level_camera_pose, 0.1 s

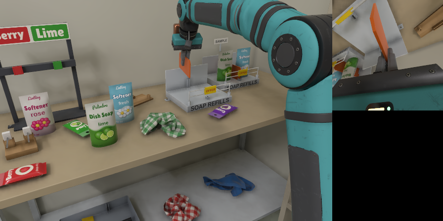R 70 272 1032, -7 94 34, -98 -1 -19, 3. Base. Camera 457, -1 43 90, 100 2 0
R518568508493594534402499481003 B500500500

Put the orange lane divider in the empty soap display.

R531573514487594531407499463000
